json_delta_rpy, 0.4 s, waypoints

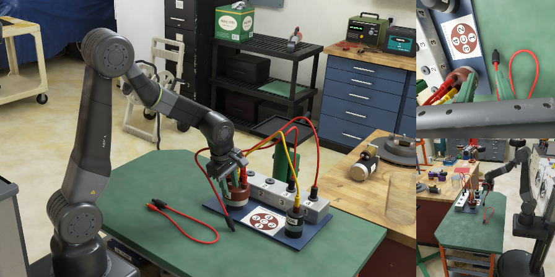R 482 -196 167, 27 -5 -96, -95 11 -28, 34. Base. Camera -503 -879 904, 71 56 -43, 63 -78 2

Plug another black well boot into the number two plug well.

{"arm": {"position": {"x": -15.9, "y": 10.6, "z": -12.3}, "rotation": {"roll": -4.6, "pitch": -2.3, "yaw": 4.1}}}
